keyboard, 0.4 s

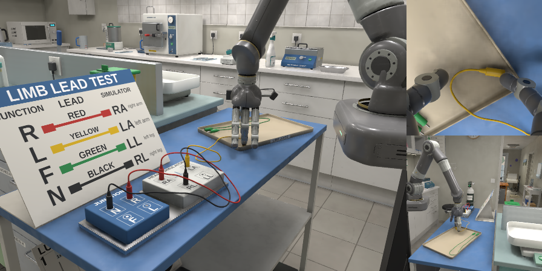R 144 371 1088, 1 100 3, -10 3 -99, 70, tips 0 -47 174, 30 125 157, 0 46 176, -30 122 159. Base. Camera 409, 0 33 94, 100 -1 0

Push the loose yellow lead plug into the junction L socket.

> d2 w32
